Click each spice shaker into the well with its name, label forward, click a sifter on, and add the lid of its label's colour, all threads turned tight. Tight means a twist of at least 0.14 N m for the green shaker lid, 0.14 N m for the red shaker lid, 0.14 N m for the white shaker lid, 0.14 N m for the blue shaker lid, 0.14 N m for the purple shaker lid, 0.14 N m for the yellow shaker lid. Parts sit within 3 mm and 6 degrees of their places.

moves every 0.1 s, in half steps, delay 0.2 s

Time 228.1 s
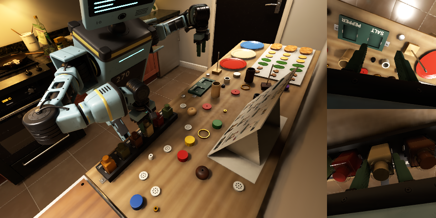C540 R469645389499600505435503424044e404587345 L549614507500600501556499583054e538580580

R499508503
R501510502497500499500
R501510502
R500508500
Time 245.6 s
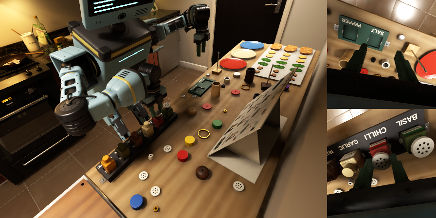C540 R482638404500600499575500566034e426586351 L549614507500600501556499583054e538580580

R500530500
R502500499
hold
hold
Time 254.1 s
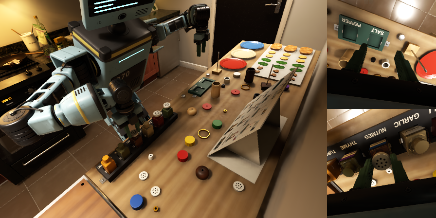C540 R457637375500600499575500566034e386586345 L549614507500600501556499583054e538580580

R500504500
R500508500
R500512500
R500518500
R500522500
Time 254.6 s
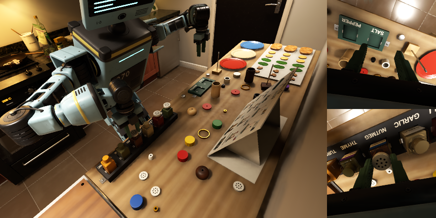C540 R457638375500600499575500566034e386586345 L549614507500600501556499583054e538580580

R500526500
R500532500
R500536500
R498538501
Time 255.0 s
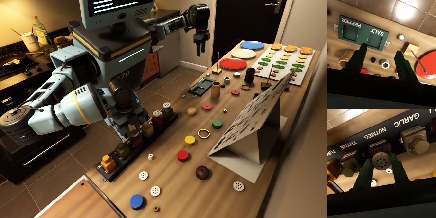C540 R457638375500600499575500566035e386586345 L549614507500600501556499583054e538580580

R502502496500500500500
R501502497501500502500
hold
L500500500
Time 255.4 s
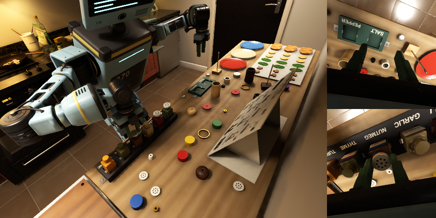C540 R457638375500600499575501566034e386587345 L549614507500600501556499583054e538580580

hold
hold
R500500500
hold
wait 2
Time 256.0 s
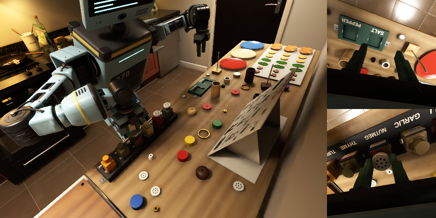C540 R457638375500600499575501566034e386587345 L549614507500600501556499583054e538580580

hold
R502500499500500500514
hold
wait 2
R499494498
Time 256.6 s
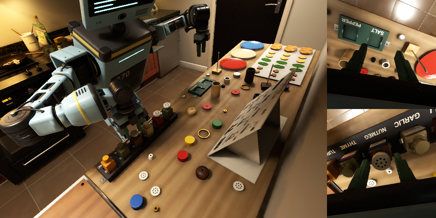C540 R457638375500600499575501566048e386587345 L549614507500600501556499583054e538580580

R499478498
R503472482503504501500
R513482452501508502500
R521502424500510500504
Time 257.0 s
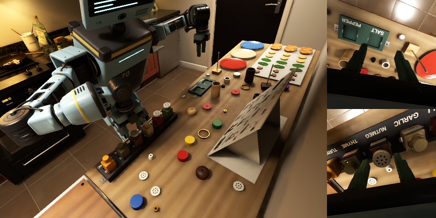C540 R457635374500600499576500566048e386586345 L549614507500600501556499583054e538580580

R525524410500510500500
R524542408500512500504
R525550410499512498500
R523554415499510498500
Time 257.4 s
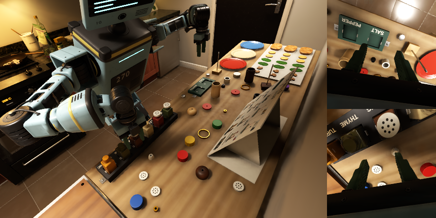C540 R461637358499600501580500559055e385586346 L549614507500600501556499583054e538580580

R520558429500508500500e516514500
R514556449500506500500e516512500
R509546473
R504532491
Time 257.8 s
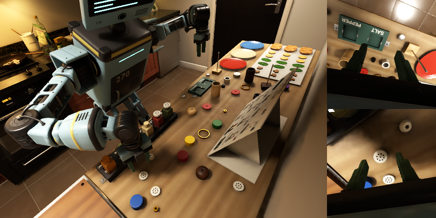C540 R465649341499600501585500553055e388590345 L549614507500600501556499583054e538580580

R501512497
hold
hold
R497514499499502498500
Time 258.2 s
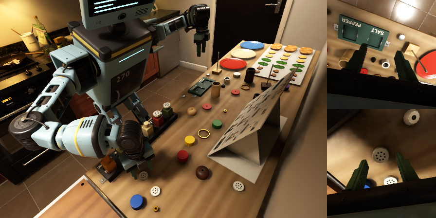C540 R466654339499600501585500553055e389592345 L549614507500600501556499583054e538580580

R497530499497502499500
R497534499497500499500
R499528498
R498518501
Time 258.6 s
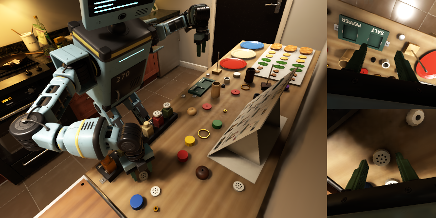C540 R465658338500600500585500552055e389593346 L549614507500600501556499583054e538580580

hold
hold
R500502500500500500471
hold
R501502502502500499500
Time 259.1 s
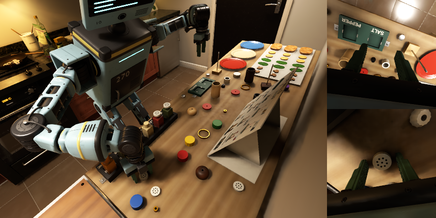C540 R465661338500600499585500552055e389595346 L549614507500600501556499583054e538580580

hold
hold
hold
R500486500
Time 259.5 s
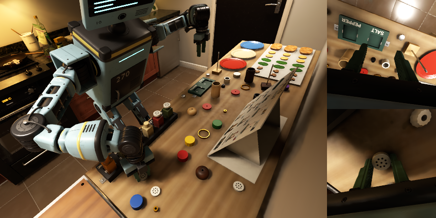C540 R465661338500600499585500552035e389595346 L549614507500600501556499583054e538580580

R499464503
R494438506500498500500
R486422516500496500500
R472416531500494500500
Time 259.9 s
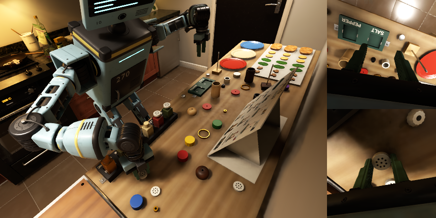C540 R465656339500600500585500553035e388594346 L549614507500600501556499583054e538580580

R457420545501490502500
R446432557501486502500
R441442564501484502500e447474509
R441460564501486502500
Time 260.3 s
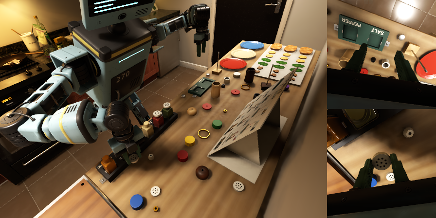C540 R458638346501600499582500558035e382588346 L549614507500600501556499583054e538580580

R447478558501488502500
R465504538503490501500
R484522519
R495520508
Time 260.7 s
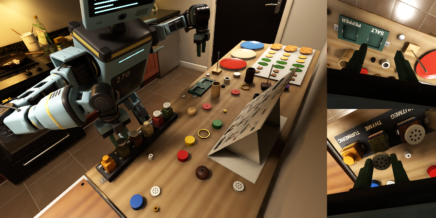C540 R446631359501600499575500566035e371584348 L549614507500600501556499583054e539581580

hold
hold
hold
R496504498497500499500
R496510498
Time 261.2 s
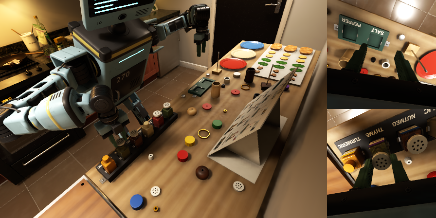C540 R445634361500600500574500567035e369585349 L549614507500600501556499583054e539581580

R497512499498500501500
R498512501
R500510500
R500508500
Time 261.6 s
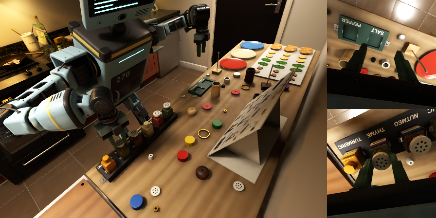C540 R444636361500600499574501567035e368586349 L549614507500600501556499583054e539581580

R500506500
hold
hold
hold
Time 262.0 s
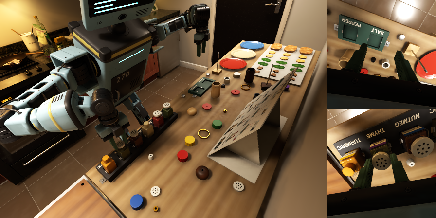C540 R444637361500600499574501567035e368586349 L549614507500600501556499583054e539581580

R500502500
R500506500
R500510500
R500514500
R500518500
R500522500
R498526501
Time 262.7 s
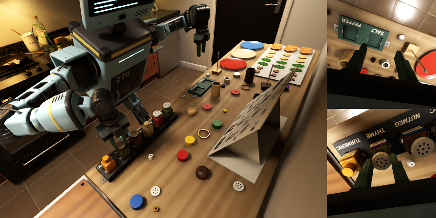C540 R444638361500600498574501567035e368586349 L549614507500600501556499583054e539580580

R498530501
R501502497
R500500500
R500500500500500500500
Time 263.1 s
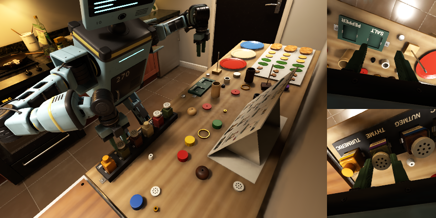C540 R444638360501600498575501567035e368586349 L549614507500600501556499583054e539580580

hold
hold
hold
hold
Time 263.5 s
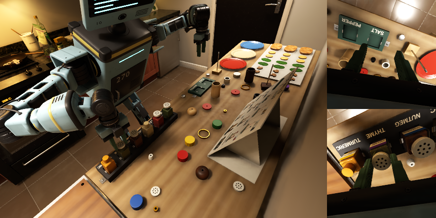C540 R444638361500600498574501567035e368587349 L549614507500600501556499583054e539581580

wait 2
R500502500
R500508500
R500512500
R500516500
R500520500
R500524500
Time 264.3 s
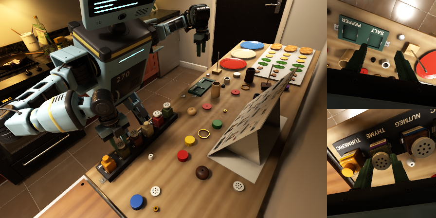C540 R444638360500600498574501567035e368587349 L549614507500600501556499583054e539580580

R500530500
R498534501
R501502497
hold
R502502499
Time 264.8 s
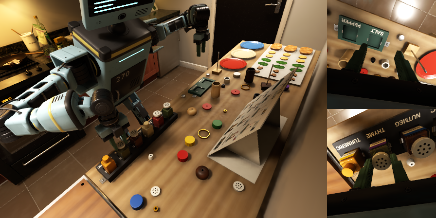C540 R444638360501600497574501567035e368587349 L549614507500600501556499583054e538580580

hold
hold
hold
R502500499
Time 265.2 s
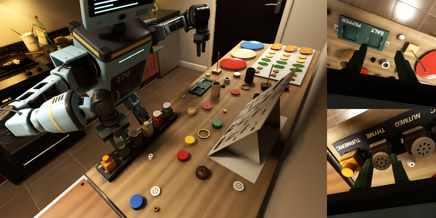C540 R444638360500600498574501567035e368587349 L549614507500600501556499583054e539581580

hold
hold
hold
R500500500500500500500
hold
hold
hold
R500500500500500500514
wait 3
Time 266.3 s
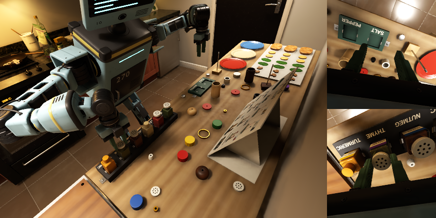C540 R444638360500600498574501567039e368587349 L549614507500600501556499583054e539581580

hold
R502486499
R504470495500504500500
R517472478500520500500
R537484456502540499503
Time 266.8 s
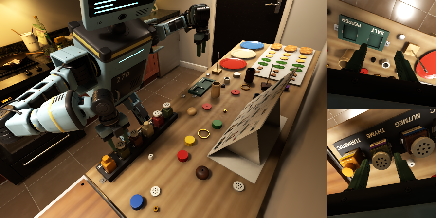C540 R445637360500600498574501567049e369587349 L549614507500600501556499583054e539581580

R554502439502556499500
R564520428500568500504
R570532422500574500500
R573538420502576499500e569508490
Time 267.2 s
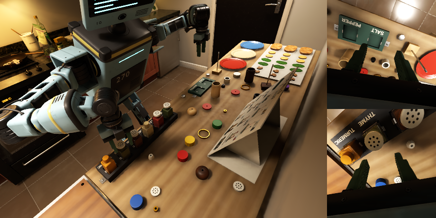C540 R452633352500600499590500544052e375586347 L549614507500600501556499583054e539581580

R570542422499572498500
R565542425499568498500
R555548436499560498500
R546548449499548498503
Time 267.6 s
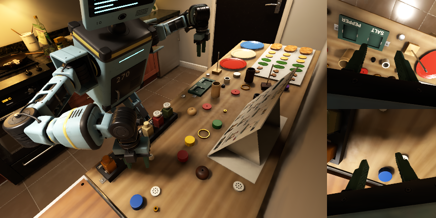C540 R466641335500600500600500490053e390589345 L549614507500600501556499583054e539580580

R530546468499530498500
R516538483499516498500
R505522492
R502508496498502501500
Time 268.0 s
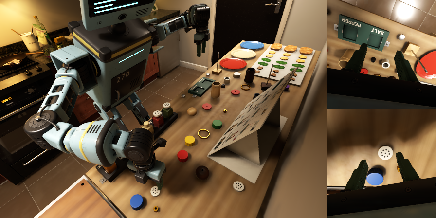C540 R476651324500600501590500456056e402593346 L549614507500600501556499583054e539580580

hold
R501500502500500500500
R500502500
R502514499
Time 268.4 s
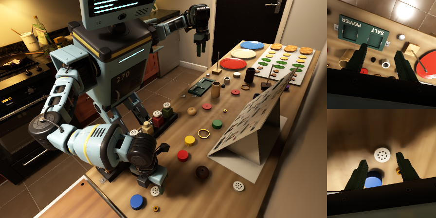C540 R477654323500600500588500453056e403594346 L549614507500600501556499583054e539580580

R503528501
R503534501
R502530499
R500520500
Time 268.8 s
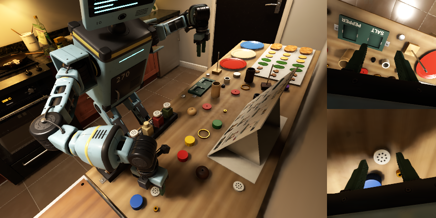C540 R477657323500600500588500453056e404595346 L549614507500600501556499583054e539580580

hold
R500500500499500498500
R500500500499500498469
R500502500
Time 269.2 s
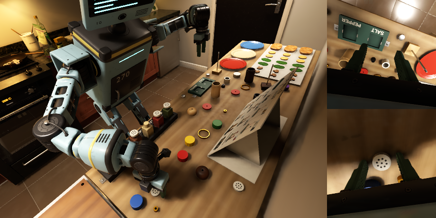C540 R477661323500600500588500453056e404597346 L549614507500600501556499583054e539580580

hold
hold
hold
hold
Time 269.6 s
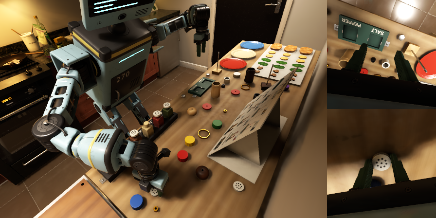C540 R477661323500600500588500453035e404597346 L549614507500600501556499583054e539580580

hold
hold
R498482501500498500500
R492462502500494500500
R472446512500480500500
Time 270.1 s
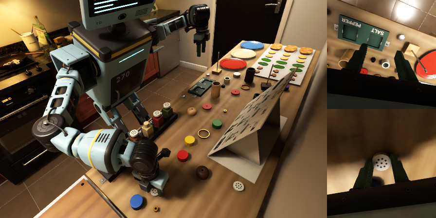C540 R477661323500600500588500453034e404597346 L549614507500600501556499583054e539580580

R452440525500462500500
R432436535500448500500
R418440543501438502500
R409442546501430502500
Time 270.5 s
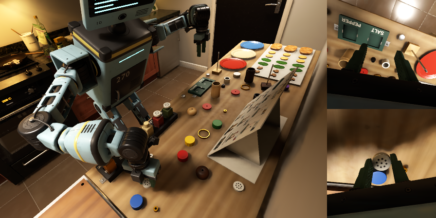C540 R470649327501600499596499472034e396593345 L549614507500600501556499583054e539580580

R405446548501428502500
R405452548501428502500
R409456546501428502500
R419470540501436502500
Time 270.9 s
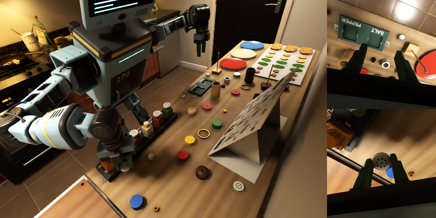C540 R450636337501600500597499524034e376588347 L549614507500600501556499583054e538580580

R434484533501448502500
R455506523501464502500
R475518513500480500500
R490516506
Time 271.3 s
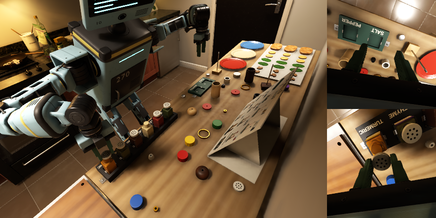C540 R434631345500600500578500563034e359585353 L549614507500600501556499583054e538580580

hold
hold
hold
R499506498501500502500
R497512499502500503500
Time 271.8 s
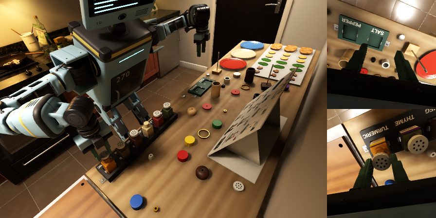C540 R432633346500600500574500567034e355586355 L549614507500600501556499583054e538580580

R498512501
R500510500
R500510500
R500510500
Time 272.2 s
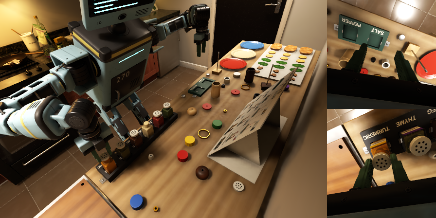C540 R432636346499600501574500567034e356586355 L549614507500600501556499583054e539580580

hold
hold
hold
R500502500
